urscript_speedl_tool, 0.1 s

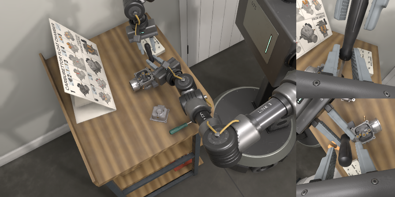R -114 936 759, 12 98 -13, -98 9 -19, 36. L -105 997 749, -63 17 76, 77 -1 64, 22. Base. Camera 1989, -10 86 49, 99 12 0

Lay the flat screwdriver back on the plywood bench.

speedl(in_tool([0.000, 0.000, 0.000, 0.00, 0.00, 0.00]), a=5) # right
rq_move(171) # right
speedl(in_tool([0.000, 0.000, 0.000, 0.00, 0.00, 0.00]), a=5) # left
rq_move(254) # left
set_base([0.000, 0.000, 0.00])
